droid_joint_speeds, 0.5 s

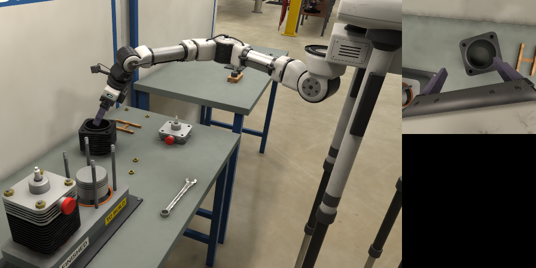R joints 20 95 -93 77 -100 68 39, 908 221 166, 40 15 -90, 34 -94 0, 107. Torso joints 669. Base. Camera 242 1099 695, 28 -83 -48, -93 -36 8

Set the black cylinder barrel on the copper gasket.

[-0.05, -0.07, 0.00, -0.29, 0.11, 0.03, -0.33, 0.03, 0.000, 0.000, 0.000, 0.000]
